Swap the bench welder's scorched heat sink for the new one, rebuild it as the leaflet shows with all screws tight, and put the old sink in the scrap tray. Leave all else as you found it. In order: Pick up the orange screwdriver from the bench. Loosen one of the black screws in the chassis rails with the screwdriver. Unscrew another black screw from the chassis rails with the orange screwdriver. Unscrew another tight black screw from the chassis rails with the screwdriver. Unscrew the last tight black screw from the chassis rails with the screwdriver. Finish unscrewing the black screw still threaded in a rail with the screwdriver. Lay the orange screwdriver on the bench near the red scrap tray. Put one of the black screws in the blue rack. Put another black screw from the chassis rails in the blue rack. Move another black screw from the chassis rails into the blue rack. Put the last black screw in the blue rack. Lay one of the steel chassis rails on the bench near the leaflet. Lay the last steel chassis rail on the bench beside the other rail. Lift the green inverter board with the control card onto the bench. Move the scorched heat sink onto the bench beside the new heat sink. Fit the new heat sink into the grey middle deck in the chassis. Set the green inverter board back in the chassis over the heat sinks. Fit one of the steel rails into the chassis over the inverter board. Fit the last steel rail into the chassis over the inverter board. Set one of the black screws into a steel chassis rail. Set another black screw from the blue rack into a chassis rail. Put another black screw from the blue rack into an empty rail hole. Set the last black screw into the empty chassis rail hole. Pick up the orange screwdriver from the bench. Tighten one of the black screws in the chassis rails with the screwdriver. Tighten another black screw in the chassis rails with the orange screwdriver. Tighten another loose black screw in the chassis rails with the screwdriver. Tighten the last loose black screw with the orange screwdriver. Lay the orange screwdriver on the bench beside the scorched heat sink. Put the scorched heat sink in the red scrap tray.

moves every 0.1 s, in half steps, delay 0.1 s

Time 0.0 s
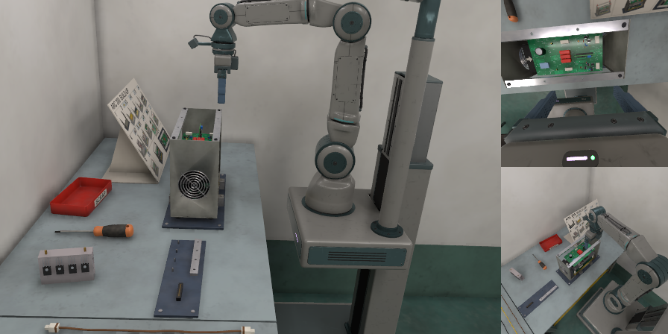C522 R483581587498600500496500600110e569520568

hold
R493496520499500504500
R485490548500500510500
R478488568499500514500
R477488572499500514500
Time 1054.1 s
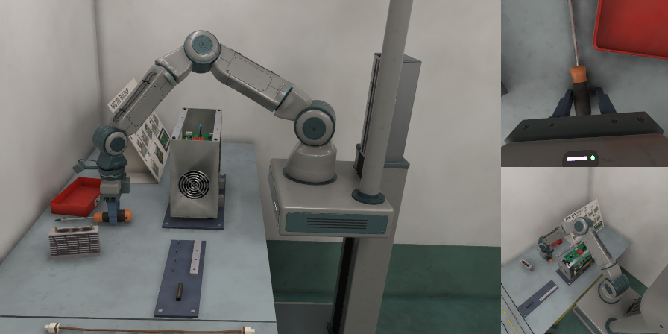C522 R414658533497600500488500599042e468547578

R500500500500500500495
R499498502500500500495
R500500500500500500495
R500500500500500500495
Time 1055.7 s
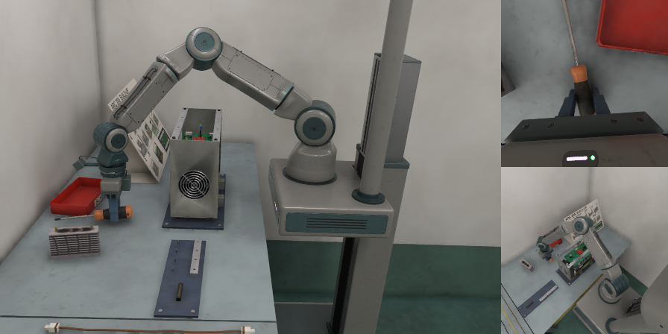C522 R416655529498600500489500599031e469544576

R516500457500506500500
R514498458500506500500
R512498459500506500500e498502476
R512498459
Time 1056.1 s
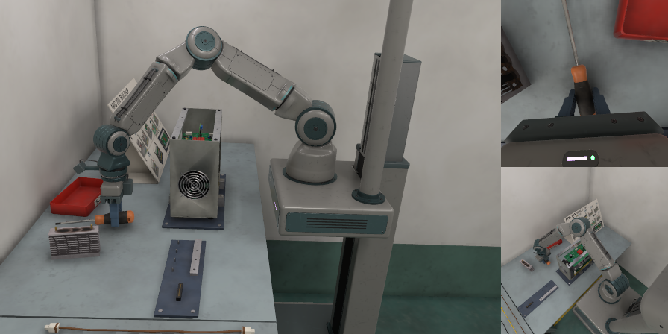C522 R419654521498600500493500600031e469544569

R510502470500502500500
R507506480500502500500
R505510486499502502500
R505508486
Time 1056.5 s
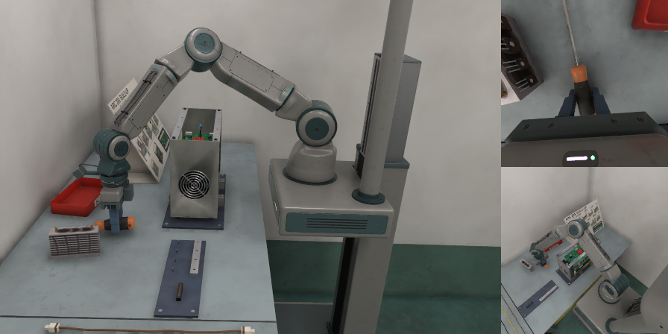C522 R421655515498600500495500600031e468544566

R504506491
R500506497
R499508502
R499508502
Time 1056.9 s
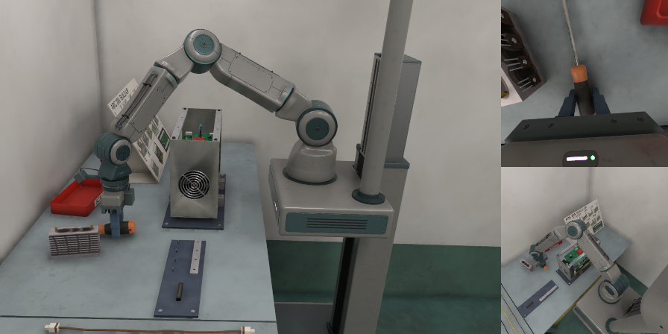C522 R421657513498600500495500600031e468545565

hold
R499500502
hold
hold
hold
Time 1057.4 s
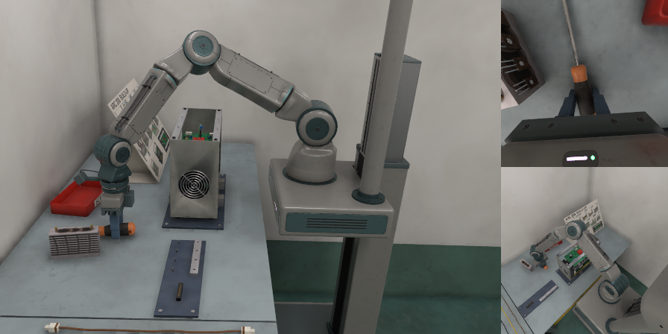C522 R421658513497600500495500600031e468546565

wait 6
R500500500500500500514
R500500500500500500509
hold
hold
hold
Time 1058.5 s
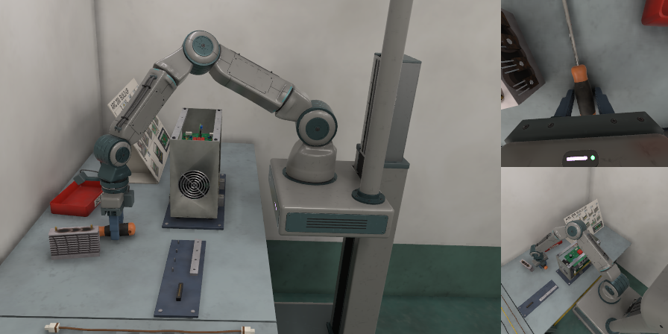C522 R421658513497600500495500600040e468546565

R500500500500500500508
hold
hold
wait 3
R500496500500500500505
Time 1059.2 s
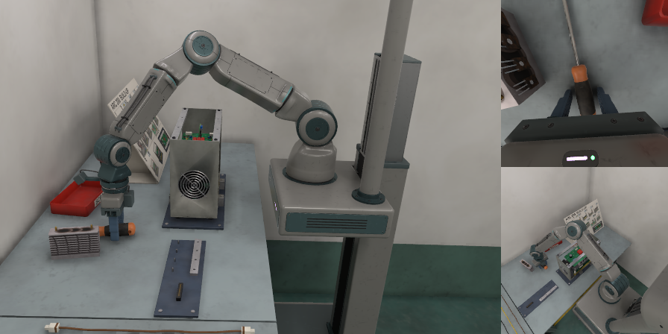C522 R421658513498600500495500600048e468546565

R502486501
R500474503
R500466503
R502466501
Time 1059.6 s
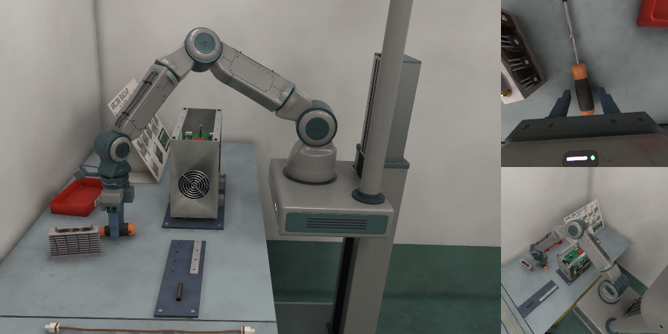C522 R421652514497600500495500600053e469543566

R501468498
R500468497e507488508
R498458493
R494448488
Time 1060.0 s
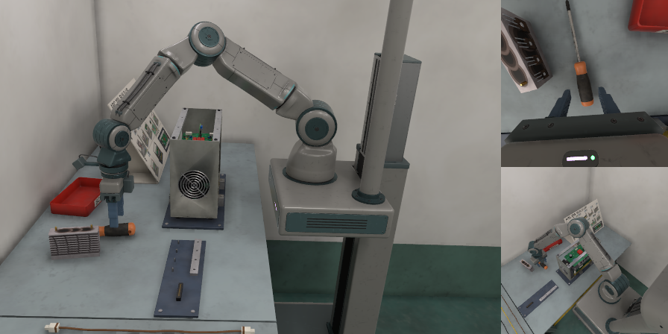C522 R421645513497600500495500600053e471539567

R493446485
R493454485
R496472492
R500490497
